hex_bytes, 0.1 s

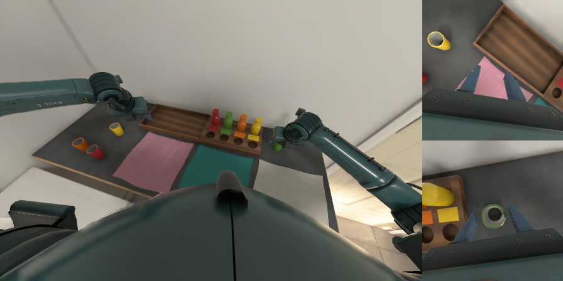R 297 484 376, 10 90 42, 98 -1 -22, 64. L -281 388 426, -5 89 45, 99 -1 13, 49. Base. Head 6 52. Camera 531, 0 78 62, 100 0 0

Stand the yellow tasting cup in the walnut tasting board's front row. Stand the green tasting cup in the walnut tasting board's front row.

8008008008008008006A982E7178348257F27B98D7800800800800800
